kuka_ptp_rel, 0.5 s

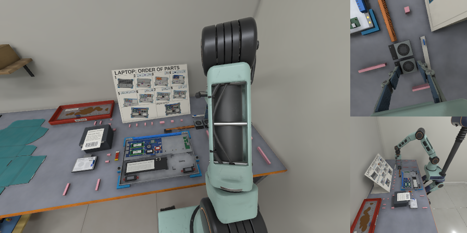R joints 0 34 -23 98 16 52 -120, 519 -149 830, 0 0 -100, 100 1 0, 57. Torso joints 243. Base. Camera 1 123 1384, 71 -10 -69, -14 -99 0

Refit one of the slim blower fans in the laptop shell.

PTP_REL {A1 0.12, A2 0.36, A3 0.20, A4 0.19, A5 0.15, A6 -0.53, A7 -0.07}
